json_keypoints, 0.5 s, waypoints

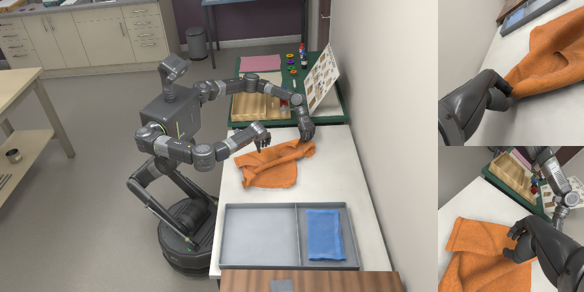R 420 158 107, -1 3 -100, -33 94 3, 27, tips 15 26 124, 21 68 126, 4 68 125, -12 69 122, -27 71 110. L 560 392 31, 2 -13 -99, -75 65 -10, 0, tips 15 -39 125, 22 -51 126, 5 -49 126, -13 -47 121, -27 -49 110. Base. Camera 1165 -1134 1305, -49 62 -61, 84 53 -13
{"right": {"points": [420.3, 154.7, 227.0, 427.4, 135.5, 106.4, 411.9, 180.0, 107.6], "thumb": [15.2, 26.1, 124.3], "index": [21.0, 68.3, 125.6], "middle": [4.1, 68.2, 125.4], "ring": [-12.5, 68.9, 121.6], "little": [-27.3, 70.6, 109.5]}, "left": {"points": [557.6, 407.6, 149.5, 552.5, 398.2, 29.5, 567.6, 385.2, 31.6], "thumb": [15.0, -38.7, 124.6], "index": [21.6, -50.9, 125.9], "middle": [5.1, -48.7, 126.3], "ring": [-12.6, -46.6, 121.2], "little": [-27.2, -48.9, 109.6]}, "base": [0.0, 0.0, 0.000]}

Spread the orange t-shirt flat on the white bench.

{"right": {"points": [421.4, 175.8, 189.5, 434.9, 155.1, 69.5, 407.7, 195.4, 69.4], "thumb": [15.4, 24.9, 124.6], "index": [21.1, 69.2, 125.2], "middle": [4.1, 68.8, 125.8], "ring": [-12.5, 68.8, 121.6], "little": [-27.2, 70.8, 109.5]}, "left": {"points": [557.5, 407.5, 149.7, 552.5, 398.0, 29.8, 567.5, 385.0, 31.8], "thumb": [19.3, -74.2, 105.4], "index": [18.6, -30.4, 115.7], "middle": [4.7, -36.3, 119.5], "ring": [-12.6, -46.5, 121.1], "little": [-27.1, -48.9, 109.6]}, "base": [0.2, 0.1, 0.000]}
